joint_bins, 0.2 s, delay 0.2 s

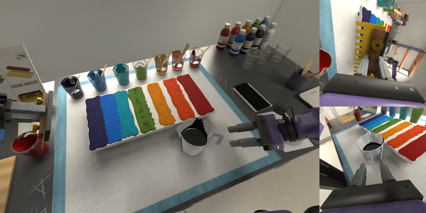R joints 66 115 99 134 133 62 -103, 338 -265 107, 20 82 -53, 97 -23 0, 40. L joints 123 102 65 112 114 87 -3, 426 330 182, 22 -82 -53, 14 -52 85, 27. Torso joints 616. Base. Head -5 52. Camera 125 -6 565, 61 -5 -79, -9 -100 0

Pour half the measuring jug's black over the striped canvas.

127 123 126 131 127 117 136 108 128 128 128 128 128 128 128 1 128 128 128 128 128 128
